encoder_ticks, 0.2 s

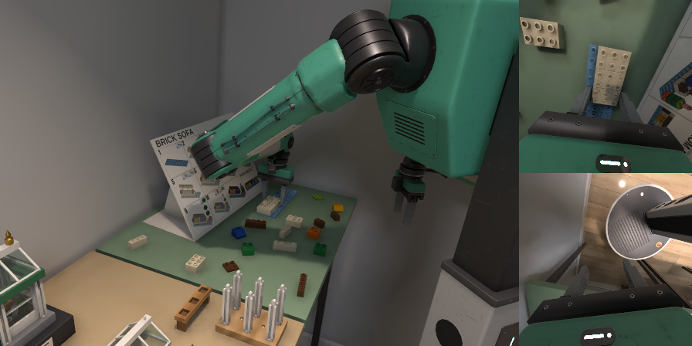R joints 1 29 -52 132 19 -109 -8, 266 -118 83, -1 -1 -100, -94 34 0, 66. L joints 41 31 -67 89 49 -83 5, 551 169 26, 1 0 -100, 72 70 1, 54. Torso joints 791. Base. Camera -521 694 608, 85 -37 -38, -37 -93 7
2062,2374,1453,3550,2264,807,1953,66,2513,2405,1291,3060,2606,1099,2109,54,791,0,0,2048

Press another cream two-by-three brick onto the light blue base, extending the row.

2062,2374,1453,3549,2264,808,1952,66,2513,2405,1291,3059,2607,1099,2108,62,792,0,0,2048
